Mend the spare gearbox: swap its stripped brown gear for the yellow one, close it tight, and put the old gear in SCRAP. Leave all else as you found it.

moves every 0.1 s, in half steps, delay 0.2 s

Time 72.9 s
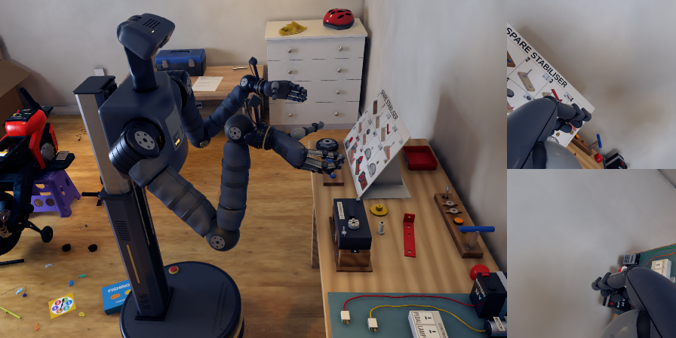C533 R535631471595504531528528408096t515488623i521606624m504606625r487607622l472604602e465700468 L522663611526501403404502474096t515512623i521394624m504394625r487393622l472396602e428720643

hold
B503500495
B512500482
B525499464
R508506494 L508502494 B535498449
L511504491 B542498440
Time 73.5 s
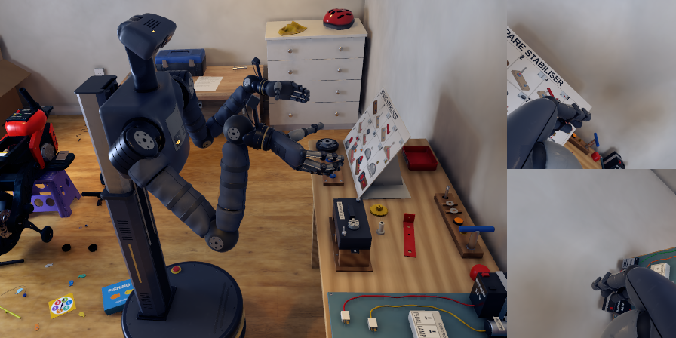C533 R534630464597504525523528407096t515488623i521606624m504606625r487607622l472604602e465700464 L529662605521500402402503479096t515512623i521394624m504394625r487393622l472396602e438720640

R502504492 B545497436
B544497436
B539498443
R498498501 B532499456
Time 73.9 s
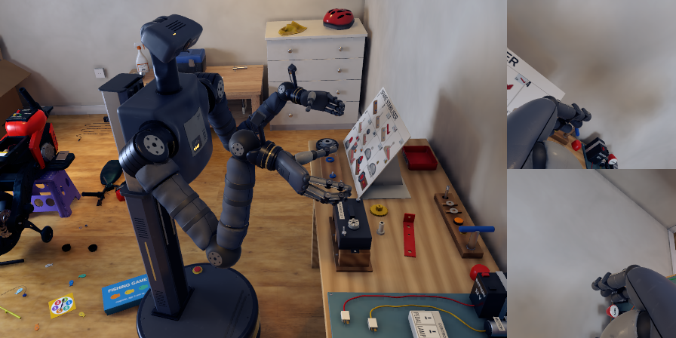C533 R535631434600505506505528404096t515488623i521606624m504606625r487607622l472604602e465700449 L556663573502501400400502498096t515512623i521394624m504394625r487393622l472396602e473720627

B522499469
L496498505 B510500485
R496496507 L493496508
L493496508
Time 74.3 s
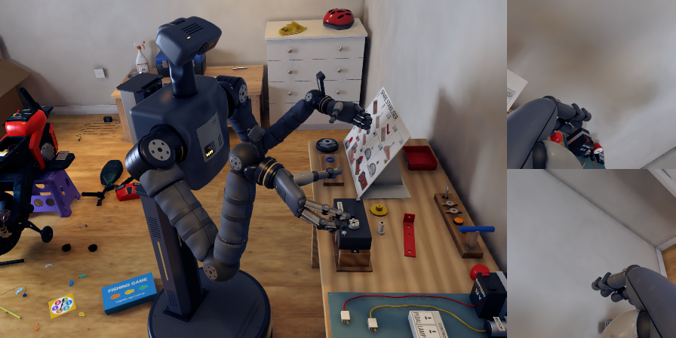C533 R533632418600505497496528404096t515488623i521606624m504606625r487607622l472604602e465700441 L568663555492501400400502508096t515512623i521394624m504394625r487393622l472396602e490720617

hold
hold
hold
hold
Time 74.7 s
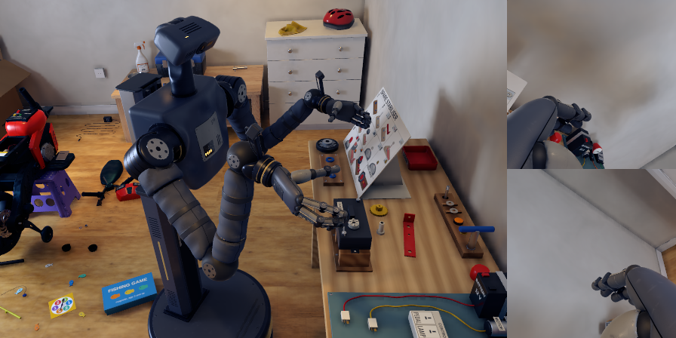C533 R532631420600505497496528404096t515488623i521606624m504606625r487607622l472604602e465700441 L567663557492501400400502508096t515512623i521394624m504394625r487393622l472396602e489720618

hold
hold
hold
hold
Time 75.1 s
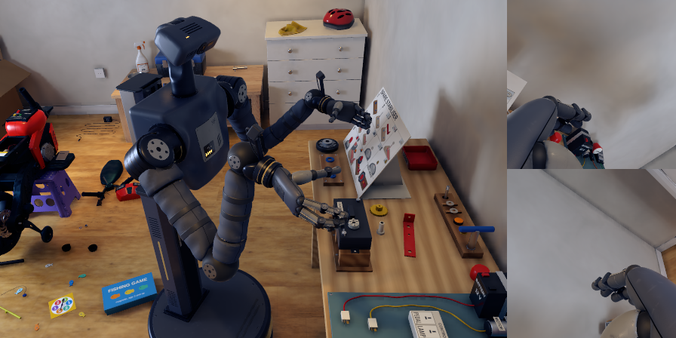C533 R532631420600504497496528404096t515488623i521606624m504606625r487607622l472604602e465700441 L567663557492501400400502508096t515512623i521394624m504394625r487393622l472396602e489720618

Lt514491502i501494498m500497500
Lt545464498i502482491m500486497r499494498l499499499
Lt559434481i504473484m500477494r498484493l497496498
Lt542414461i505470477m500465485r496469483l493489492
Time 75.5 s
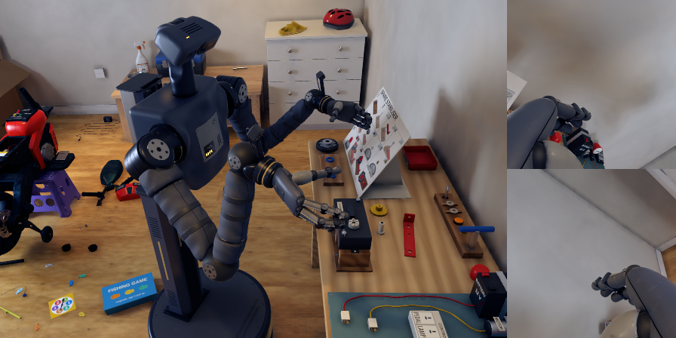C533 R532631420600504497496528404096t515488623i521606624m504606625r487607622l472604602e465700441 L567663557492501400400502508096t533502625i522389622m504389625r487392621l472396602e489720618

Lt502418453i503480483m500471484r497475485l489481483
Lt480446468i502489489m501479484r497480484l492487488
Lt481475486i501495495m501491492
Lt491495499i497506506m500502502r499496495
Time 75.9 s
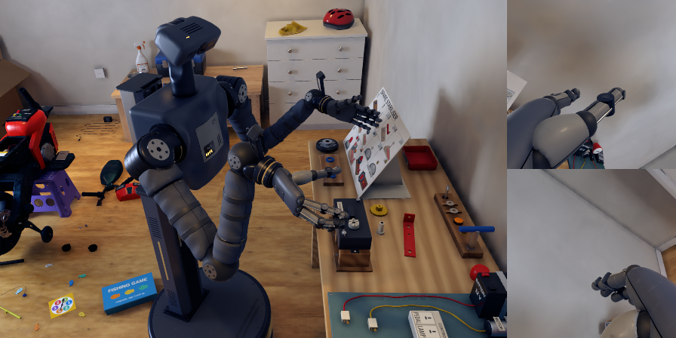C533 R532631420600504497496528404096t515488623i521606624m504606625r487607622l472604602e465700441 L567663557492501400400502508034t568405579i526361603m504352608r483361604l462381591e489720618

Lt496511508i491535523m499535520r500519513l499504503
Lt491525512i490568527m499586511r503565520l504536515
Lt480538509i494577516m501595474r507595489l512571499
Lt469544497i499558502m503567449r507578454l516572468
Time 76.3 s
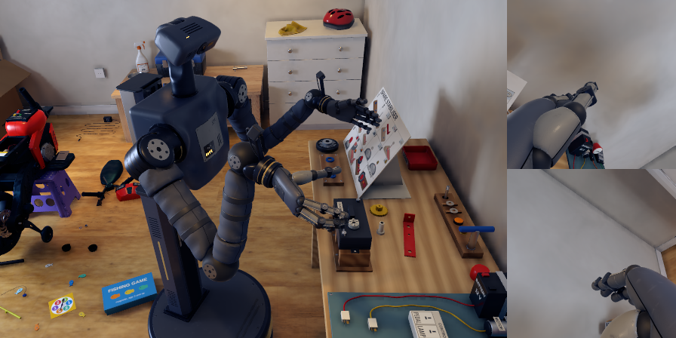C533 R532631420600505497496528404096t515488623i521606624m504606625r487607622l472604602e465700441 L567663557492501400400502508003t555409585i518393623m503389625r483381615l462390598e489720618

Lt475533493r506539452l508542455
Lt485520494m501505483l505511472
Lt492508498i501503499m500501496r500501493l503500491
Lt496501499r500500495l501499496
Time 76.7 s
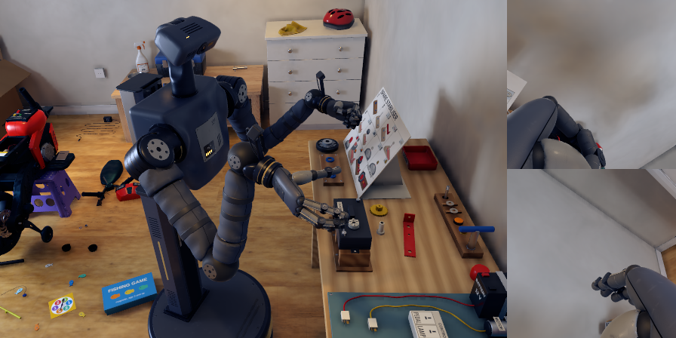C533 R532631420600504497496528404096t515488623i521606624m504606625r487607622l472604602e465700441 L567663557492501400400502508000t526453582i517449625m506456575r490460571l477462564e489720618

Rt515509502i501506498m500502500 Lt497501499i500501500
Rt545536498i502518491m500514497r499507498l499501499
Rt559566481i504527484m500523494r498516493l497504498
Rt541586461i505530477m500535485r496531482l493511492
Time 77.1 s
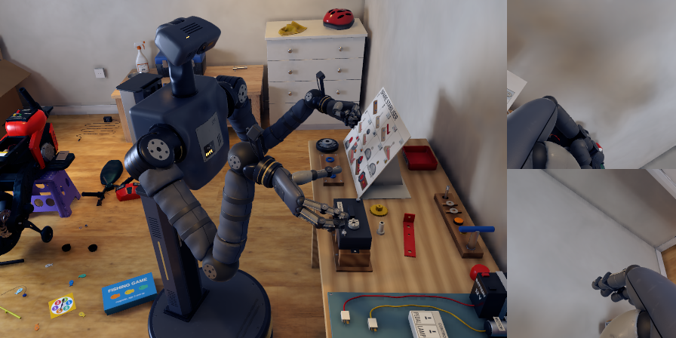C533 R532631420600504497496528404096t533498625i522611622m504610625r487608621l472604602e465700441 L567663557492501400400502508000t521456581i517452624m506456574r490460566l478461560e489720618

Rt502582453i503520483m501529483r496525485l489519483
Rt481555467m501519487r497520484l492513488
Rt482526483m500509492
Rt491505499i497494506m500499502
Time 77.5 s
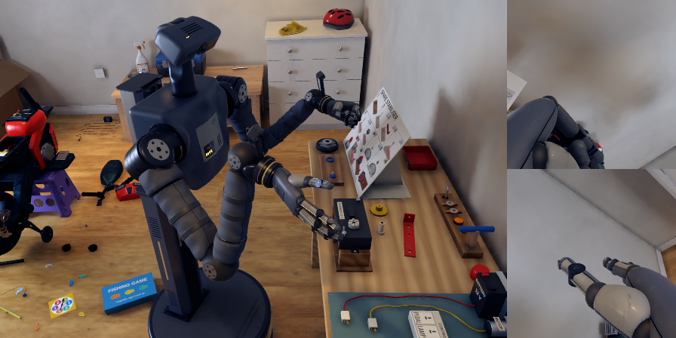C533 R532631420600504497496528404033t568595578i526639603m505647608r483639604l462619590e465700441 L567663557492501400400502508000t521456581i517452625m506456574r490460566l478461560e489720618

Rt496489509i492467522m499463519r500483512l499495503
Rt491474514i491433525m500414509r504431519l504464515
Rt480461510i495424515m501404473r507402487l512429499
Rt468455497i499442502m502435453r507421453l516429467
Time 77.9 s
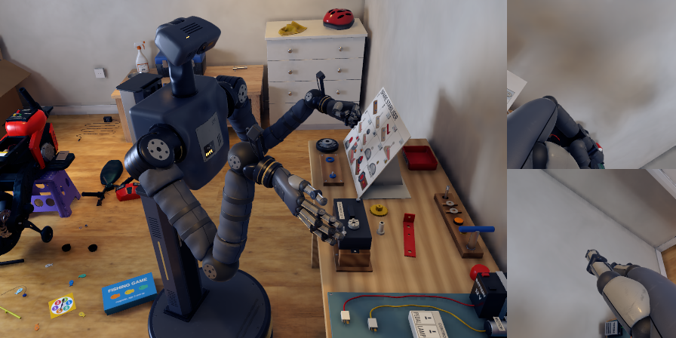C533 R532631420600504497496528404001t555591585i518607623m504609625r483619615l462609599e465700441 L567663557492501400400502508000t521456581i517452625m506456574r490460566l478461560e489720618

Ri501469495r504465450l508458455
Rt484481495i500490498l505489472
Rt493495497i500497499m501499493r500500493l503500492
R501500502t497498498i500498499l501501496 L501500498
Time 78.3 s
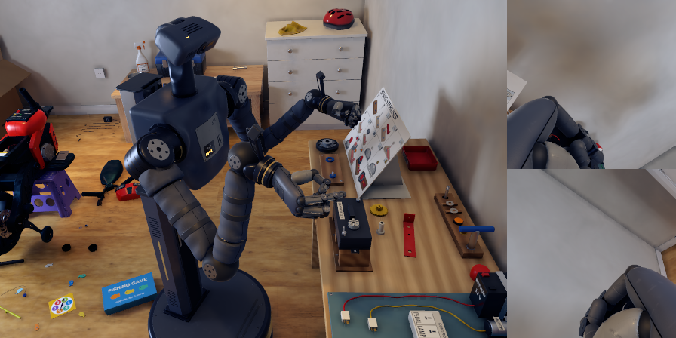C533 R532631420600505497496528404000t525548582i517549625m506544579r490541568l477538564e465700441 L567663557492501400400502508000t521456581i517452625m506456574r490460566l478461560e489720618

R509510524493494502500t498497498i500498500 L502504486505500497500
R519520548484486505500i500498500m500500499 L507508471512502493500
R524524560477480506500i500498500 L509510463518502489500
R525526562475476507500i500499500e471520499 L510512461520502489500
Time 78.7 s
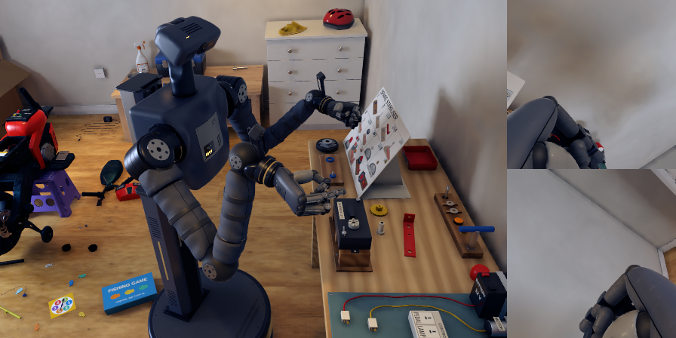C533 R534634425600506501500522403000t521544580i517548625m507544575r490541566l478539560e464702443 L567664554492505400400504509000t521456581i517452625m506456574r490460566l478461560e491719618

R522526559472474508500i500501500e469516491 L509510463522502488500
R519524554472474508500e470510489 L509510465522502488500
R520522550472476508500e472506487 L507510469522502488500
R519522548472476508500i500502501e476502484 L507510471522502488500
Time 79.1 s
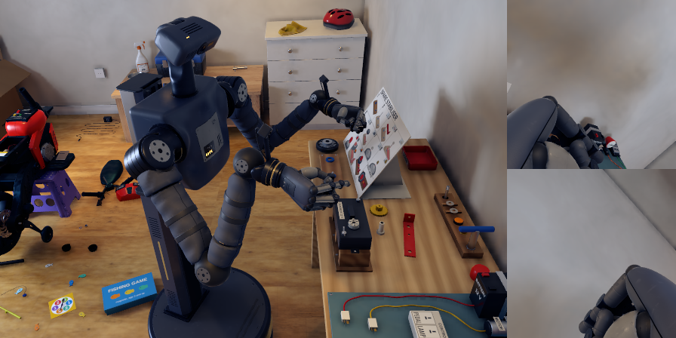C533 R539639439597514518517503402000t521544580i518546624m506544574r490540566l478539560e458706442 L569667546491522403401511512000t521456581i517452625m506456574r490460566l478461560e497717619

R518522545472474508500t500501500i500502501 L506510473521502487500
R519522541472474508500 L506510473520502489500
R519522541472476508500 L504510472522502490500
R517522541472476508500 L504510474522502488500
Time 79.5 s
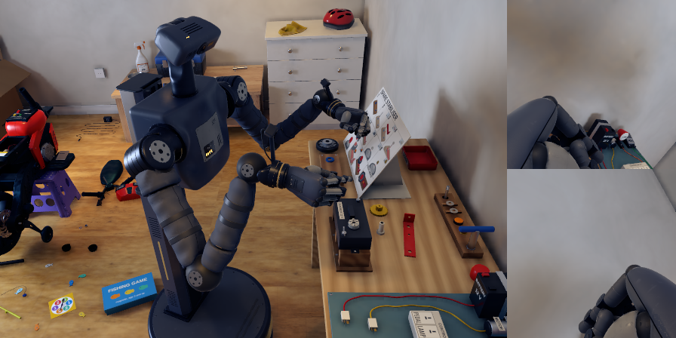C533 R543644449592525531535485408000t521544580i518547624m506544574r490540566l478539560e453706438 L571670540492538408403518516000t521456581i517452625m506456574r490460566l478461560e503714620

R515522538472476508500 L505510476521502487500
R516522536474474509500 L505512476521502487500
R516524536474474509500 L505512476522502488500
R514524536473476506500e492478472 L503514476522502488500
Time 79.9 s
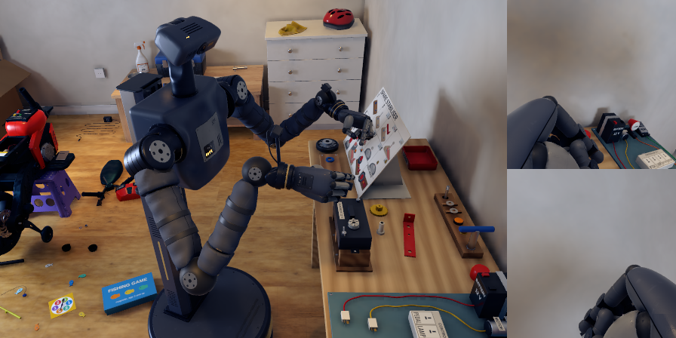C533 R547650458583539540553470421000t521544580i518547624m506544574r490540566l478539560e450703433 L572673534495553415405524521000t521456581i517452625m506456574r490460566l478461560e509710620

R515526534473476506500 L503516478522502488500
R515528534472476508500 L503516478521502487500
R515530532472476508500 L504518480520502489500
R513532531472474508500 L503520482522502490500
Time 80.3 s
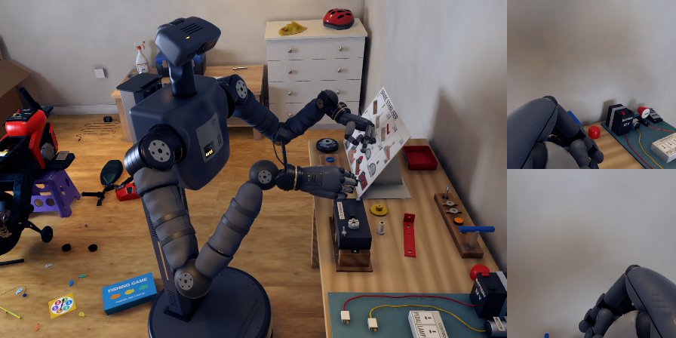C533 R550656466572552545568459439000t521544580i518547624m506544574r490540566l478539560e449699428 L573677530499567425408528526000t521456581i517452625m506456574r490460566l478461560e515707619

R512534529472474508500 L503520482522502488500
R512536529472476508500 L501522482522502488500
R511540526474476509500 L501524484521504487500
R511540524474476509500 L500524487521504487500
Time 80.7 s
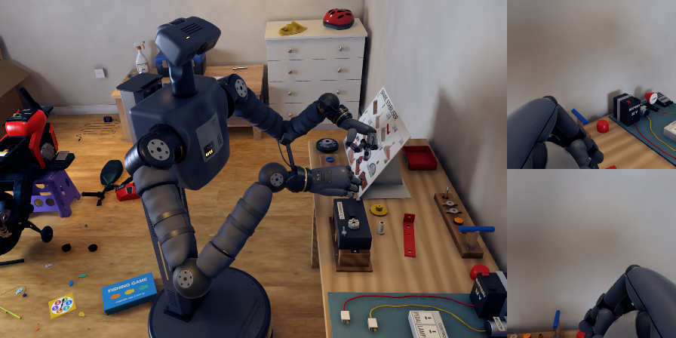C533 R552665473560566545580453463000t521544580i518547624m506544574r490540566l478539560e450694424 L574682526504578438411531533000t521456581i517452625m506456574r490460566l478461560e519705617

R510544522472476508500 L500526487522502488500
R510546522472476508500 L500528487522502488500
R509550519472476508500 L501530490520502489500
R507554517473474506500 L501532490520502489500
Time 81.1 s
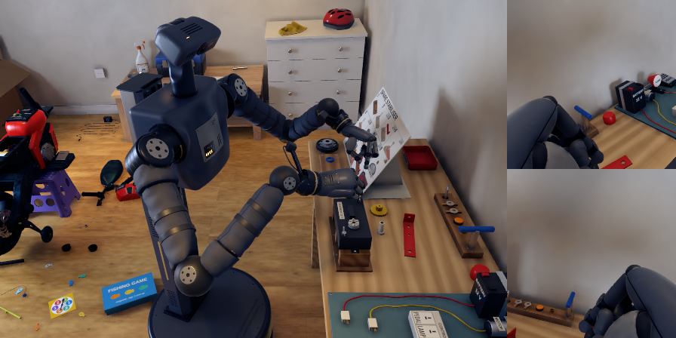C533 R554675478547579540588453488000t521544580i518547624m506544574r490540566l478539560e452689422 L574688524511587451415533540000t521456581i517452625m506456574r490460566l478461560e521704616

R506560514473474506500 L499536491522502488500
R507564512474476509500 L499538491522502488500
R505572512472476508500 L498544493521502487500
R503578509472476508500 L499548496520502489500
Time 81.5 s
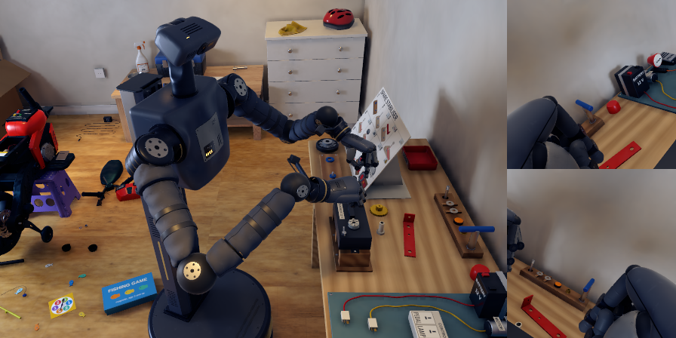C533 R556688480536588531590459514000t521544580i518547624m506544574r490540566l478539560e454687422 L575696522518592465418533547000t521456581i517452625m506456574r490460566l478461560e522704614

R502576507479482506500 L499546498512502493500
R501568502488490505500 L500538500505502497500
R499544502495494503500 L498522499
R499514502498498499500
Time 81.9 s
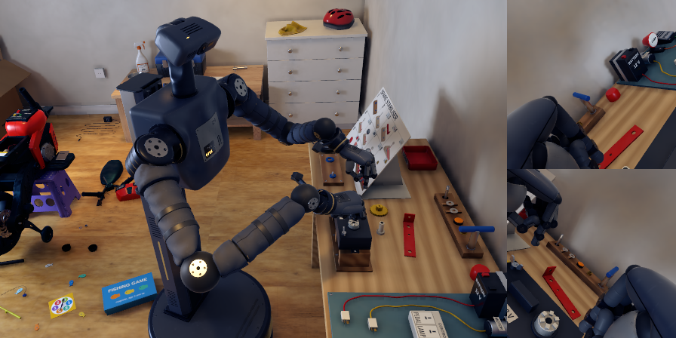C533 R556705482527594521589467532000t521544580i518547624m506544574r490540566l478539560e455688423 L575706522522594474421533551000t521456581i517452625m506456574r490460566l478461560e519705614

R500500500
L500500500
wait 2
R499512502 L499512504
R499526502 L498524506
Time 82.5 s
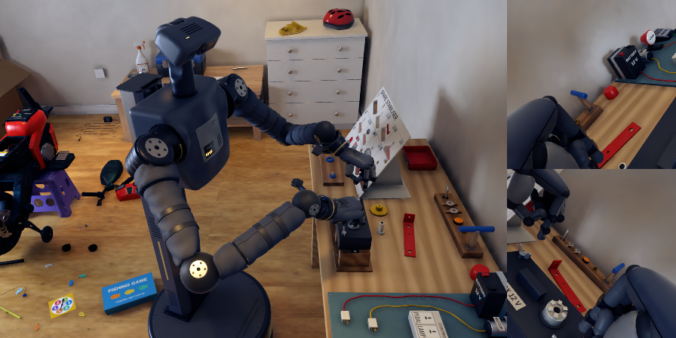C533 R556707482527594520589467533000t521544580i518547624m506544574r490540566l478539560e455688423 L575707522522594474421533551000t521456581i517452625m506456574r490460566l478461560e519706615

R499534502 L498534506
R501534502e495506503 L499536504
R499534502 L499534502
R499528502 L499528502
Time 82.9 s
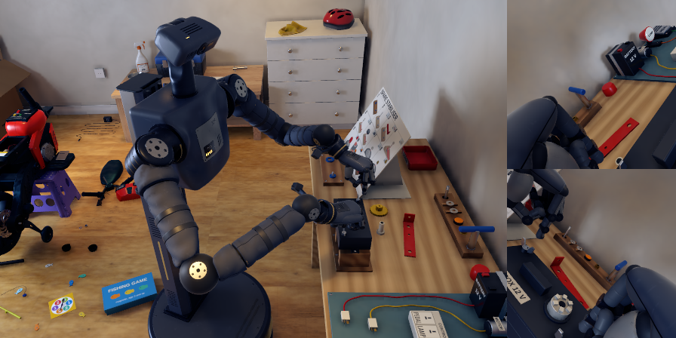C533 R556712482527594520589467533000t521544580i518547624m506544574r490540566l478539560e454691424 L575712523522594474421533551000t521456581i517452625m506456574r490460566l478461560e515707617

R494516506 L496516507
R490504514 L491504514
R488500513 L491500514
R488500511i499500500 L490500512
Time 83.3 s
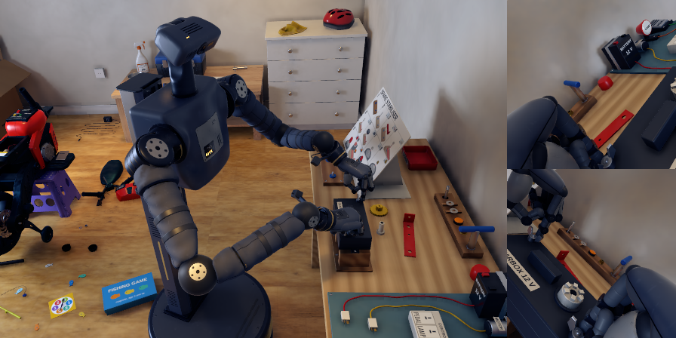C533 R555717483528594520589467533000t521544580i518548625m506544574r490540566l478539560e453692425 L574717524522594474421533551000t521456581i517452625m506456574r490460566l478461560e513708619

R489500509 L489498507
R488500505 L490498505
R486500504i500497499 L489500503
R486500506 L489500503
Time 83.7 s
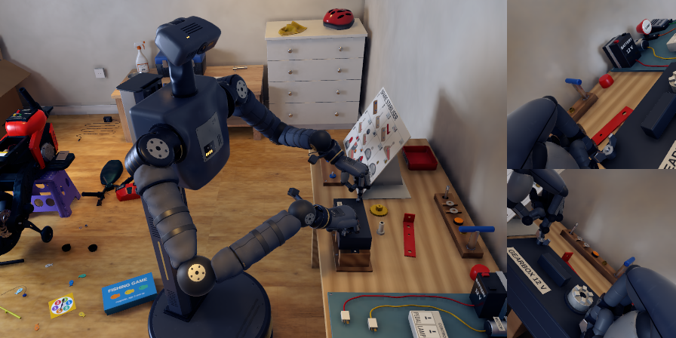C533 R553717485528594520589467533000t521544580i517551625m506544574r490540566l478539560e452693425 L572717526522594474421533551000t521456581i517450625m506456574r490460566l478461560e511708621

R486498504i501495498 L487498502
R487498500i501494498 L487498500
R490498499 L489498496
R490498497 L489498495
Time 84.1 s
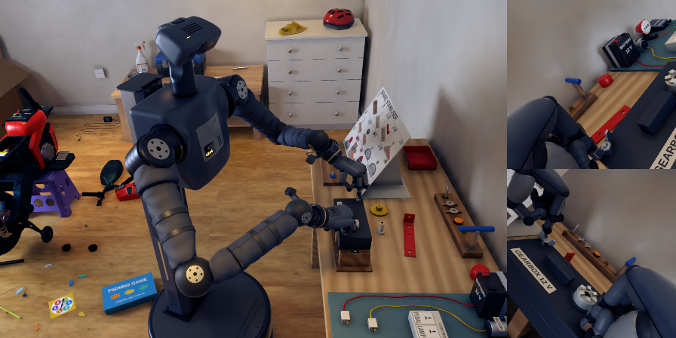C533 R551717486527594520589467533000t521544580i517551625m506544574r490540566l478539560e450694424 L570717527523594474421533551000t521456581i516448626m506456574r490460566l478461560e511708622

R489498495i501494498 L488500492500500500500i501505498
R488500492 L486500490i501506498
R491500489i501494498 L486498485
R492498485i501494498 L487498481i500502499
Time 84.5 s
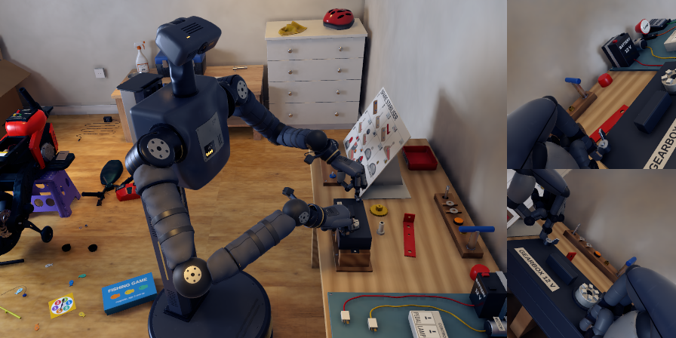C533 R549717486527594520589467533000t521544580i517549625m506544574r490540566l478539560e449693424 L569717527523594475420533551000t521456581i517450625m506456574r490460566l478461560e510709621

R495498482 L489500476i501503499
R500500479 L497500476i501504499
R507500477i500498499 L503500476i500502500
R513500479 L509500478i500501500
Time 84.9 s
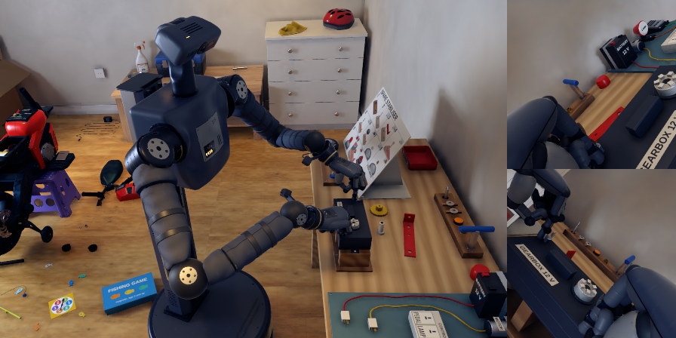C533 R548717483527594520588467533000t521544580i518545624m506544574r490540566l478539560e447692422 L567717523523594474421533551000t521456581i518455623m506456574r490460566l478461560e510710618

R519500481 L514500481i499498501
R523500486i500499499 L521500487i500499500
R526500496 L524500497i499496502
R525500506i500501500 L525500508i499495502
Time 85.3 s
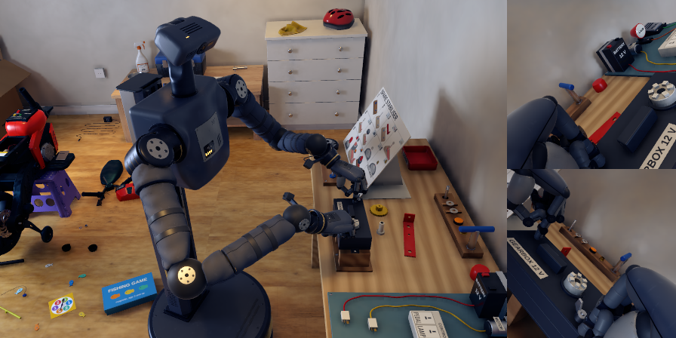C533 R551717479527594520589467533000t521543580i518543623m506544574r490540566l478539560e448691422 L569717519523594474421533551000t521457580i518458623m506456574r490460566l478461560e513711614

R521500515 L521500519i499494502
R513500519i499503501 L516500524
R505500525i499504501 L508502530i499496501
R496500528 L501502532i499496501
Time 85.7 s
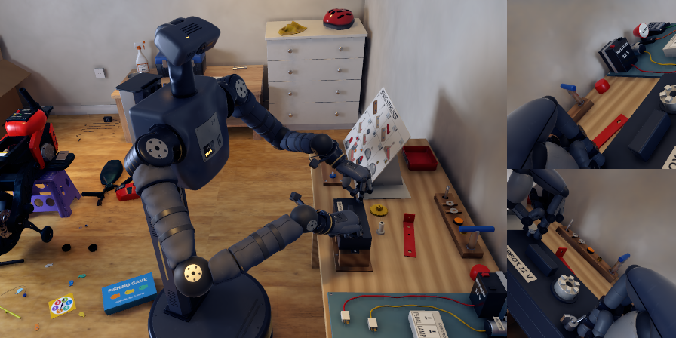C533 R555717480527594520589467533000t521543581i518542622m506544574r490540566l478539560e452691424 L573717521522594474421533551000t521456581i517454624m506456574r490460566l478461560e514709616

R487500529i499504501 L491502531
R479500527i499504502 L482500524i499497501
R471500520i499505502 L479500514
R469500507i499503501 L477500501i500499500
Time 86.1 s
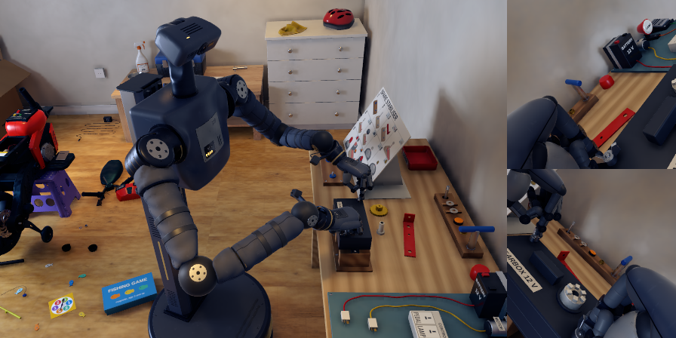C533 R555717485528594520589467533000t521544580i517547624m506544574r490540566l478539560e453693425 L573717526523594474421533551000t521456580i517451625m506456574r490460566l478461560e511708621

R472500496i499500500 L476500490
R479500487i500498500 L478498483i501504499
R487500481 L484498476i501504499
R495500475i501494498 L489498467
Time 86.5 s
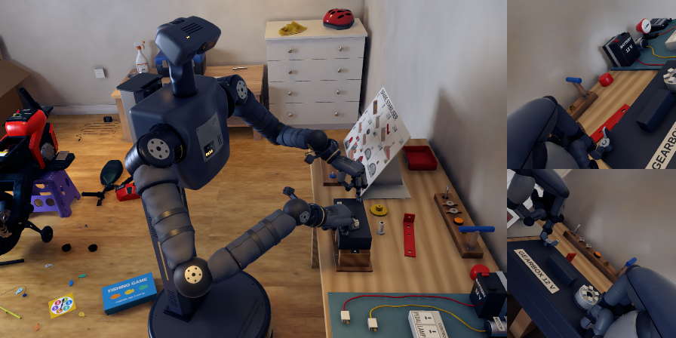C533 R549717486528594520588467533000t521544580i516554626m506544574r490540566l478539560e448694424 L569717527523594475420533551000t521456580i517448626m506456574r490460566l478461560e510709621

R504500468i501492498 L492498458i500502499
R512500462500502500500i501491497 L505500462i500501500
R522500463i500496499 L515500473i499497501
R527502479 L523502486
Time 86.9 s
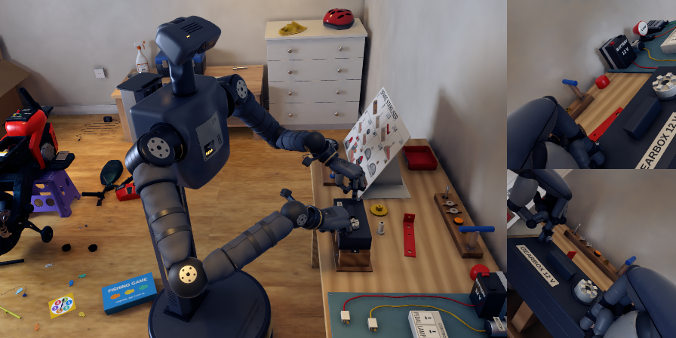C533 R548717483527594521588467534000t521544580i517548625m506544574r490540566l478539560e447692422 L568717522523594474421533551000t521456580i518455623m506456574r490460566l478461560e511711615

R528502496 L525500501
R525500508i499503501 L524500511i499495501
R520500517i499504501 L519500519
R514500521i499504501 L516500524
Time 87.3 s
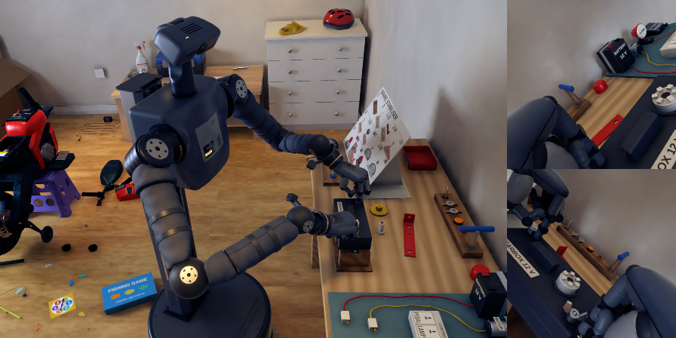C533 R553717479527594520589467532000t521544580i518544623m506544574r490540566l478539560e450691423 L572717519522594474421533551000t521456580i518455624m506456574r490460566l478461560e513710614

R505500525 L510502530i499492502
R498500527 L501502532i500498501
R487500528 L492500527i500503499
R478500525i499504501 L483498520i501507498
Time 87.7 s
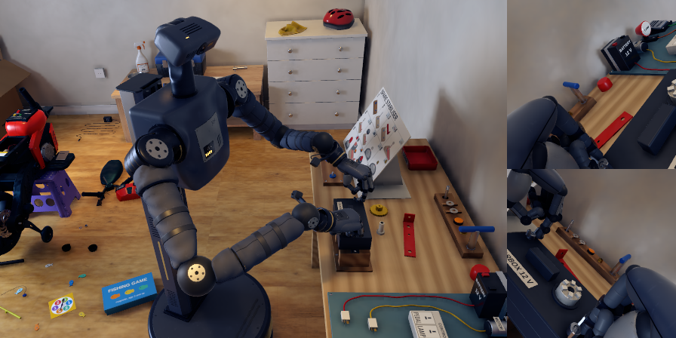C533 R556717482527594520589467532000t521544580i518545624m506544574r490540566l478539560e453692425 L574717524523594474421533551000t521456580i517447625m506456574r490460566l478461560e512709619

R471500518 L478498512i501509497
R470500508i499503501 L477498501i501509497
R472502496 L478500491i501509497
R478502489i499502501 L479500485i501508497
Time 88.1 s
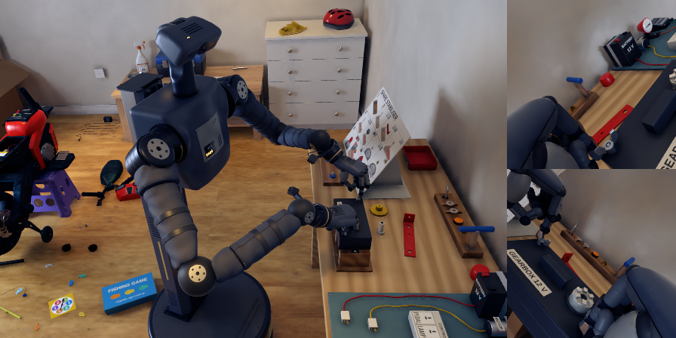C533 R552717487527594520589467533000t521544580i517549625m506544574r490540566l478539560e451694425 L571717528523594474421533551000t521456580i517450625m506456574r490460566l478461560e510709622

R486500490 L485498487i501505498
Li501505498
Ri500497499 L499500498i501505498
Ri500496499
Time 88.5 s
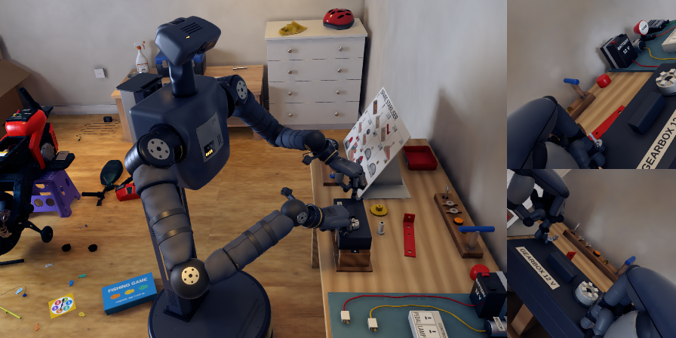C533 R548717485527594520589467533000t521544580i516553626m506544574r490540566l478539560e448694424 L568717526523594474421533551000t521456580i518457622m506456574r490460566l478461560e509710620

Ri501496499 L499500498
R499502491i500496499 L497500491
R499502483 L497500482e509502486
R503500476i500496499e494484486 L501500475
